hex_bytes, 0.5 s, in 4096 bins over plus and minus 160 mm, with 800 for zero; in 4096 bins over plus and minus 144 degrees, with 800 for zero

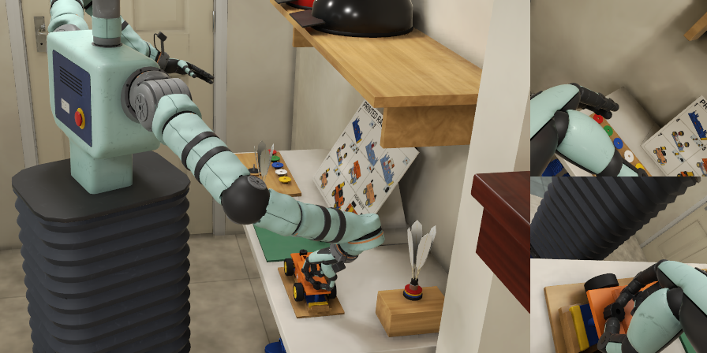R 148 895 1353, 0 100 0, -73 0 69, 6, tips 14 25 90, 15 52 91, 6 37 54. L -168 641 2086, 80 26 -54, -45 -34 -83, 81, tips 13 10 103, 18 -89 104, 3 -89 105. Base. Camera 1747, 1 42 91, 100 -3 0

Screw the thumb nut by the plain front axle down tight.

8057DF7FA802804B5DFFF8008008008008008008008008007FE8087FC800800800000800800800800800800800800800800800800
